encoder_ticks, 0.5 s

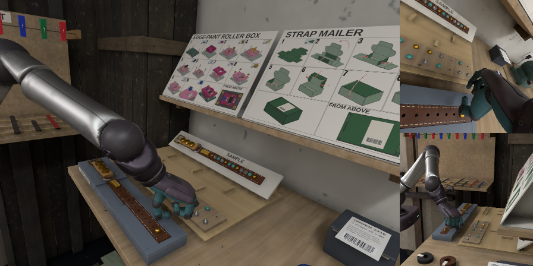R joints -21 41 -77 104 -104 -48 119, 504 -260 44, 0 0 -100, 90 -43 0, 10, tips 17 29 106, 18 65 108, 6 43 73, -10 42 62, -22 39 56. Torso joints 566. Base. Camera 207 -605 402, 69 66 -30, 71 -70 8
1809,2511,1173,3232,868,1507,3397,10,17,29,106,18,65,108,6,43,73,-10,42,62,-22,39,56,566,0,0,2048

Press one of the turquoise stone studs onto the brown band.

1881,2640,1233,3019,871,1479,3562,10,18,29,106,17,66,108,6,44,74,-10,41,65,-21,39,60,566,0,0,2048
